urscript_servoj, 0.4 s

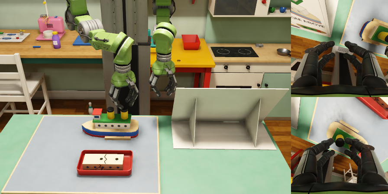R joints -32 -15 90 29 132 130 -135, 446 33 941, 0 -1 -100, 50 -87 1, 26, tips 18 -21 147, 18 21 147, -18 21 147, -18 -21 147. L joints -1 -47 85 78 113 157 -142, 381 193 957, 0 0 -100, 25 -97 0, 24, tips 18 20 147, 18 -20 147, -18 -20 147, -18 20 147. Torso joints 745. Base. Camera 1451 144 1585, -85 -2 -52, -2 100 0
servoj([-0.5659, -0.2668, 1.5634, 0.5046, 2.3116, 2.2731, -2.3487]) # right
rq_move(203) # right
set_thumb([0.018, -0.021, 0.147]) # right
set_index([0.018, 0.021, 0.147]) # right
set_middle([-0.018, 0.021, 0.147]) # right
set_ring([-0.018, -0.021, 0.147]) # right
servoj([-0.0157, -0.8230, 1.4855, 1.3660, 1.9654, 2.7331, -2.4821]) # left
rq_move(206) # left
set_thumb([0.018, 0.020, 0.147]) # left
set_index([0.018, -0.020, 0.147]) # left
set_middle([-0.018, -0.020, 0.147]) # left
set_ring([-0.018, 0.020, 0.147]) # left
set_torso([0.745])
set_base([0.000, 0.000, 0.0000])

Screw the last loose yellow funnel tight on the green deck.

servoj([-0.5668, -0.2685, 1.5467, 0.5173, 2.3242, 2.2551, -2.3330]) # right
set_thumb([0.018, -0.022, 0.147]) # right
servoj([-0.0165, -0.8227, 1.4872, 1.3630, 1.9639, 2.7337, -2.4825]) # left
set_index([0.018, -0.020, 0.146]) # left
set_middle([-0.018, -0.021, 0.147]) # left
set_ring([-0.018, 0.021, 0.146]) # left
set_base([0.000, 0.000, 0.0001])
